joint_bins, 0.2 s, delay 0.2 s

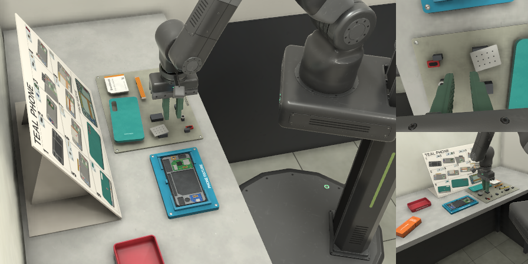R joints -32 47 105 1 28 99, 438 164 49, 0 1 -100, 93 38 0, 20. Torso joints 507. Camera 285 1229 1060, 6 -71 -71, -99 -14 6

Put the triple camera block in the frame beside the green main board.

150 128 129 126 128 108 46 128
